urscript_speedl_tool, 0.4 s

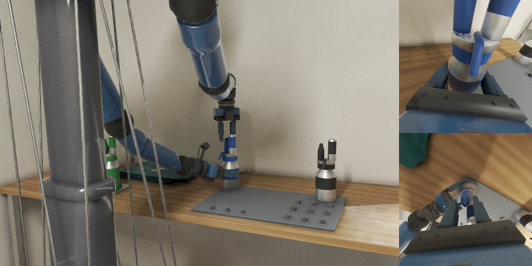R 102 286 1612, 0 100 0, 98 0 21, 36. L 112 423 1596, 84 26 47, 48 0 -87, 71. Base. Camera 1338, 0 16 99, 100 3 0

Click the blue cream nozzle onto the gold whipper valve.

speedl(in_tool([-0.137, 0.107, -0.113, 0.00, 0.00, 0.00]), a=5) # right
rq_move(159) # right
speedl(in_tool([0.000, 0.000, 0.000, 0.00, 0.00, 0.00]), a=5) # left
rq_move(93) # left
set_base([0.000, 0.000, 0.000])
